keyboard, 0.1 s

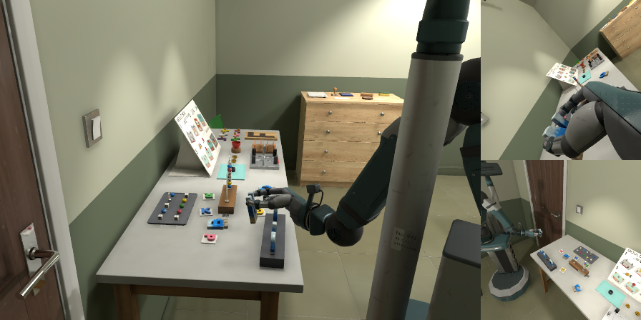R 39 400 802, -98 8 18, 18 6 98, 25, tips 15 19 124, 15 72 125, 7 44 63. Base. Camera 635, 1 35 94, 100 -2 0

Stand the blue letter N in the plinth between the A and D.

> x15 B 29 0 0.0
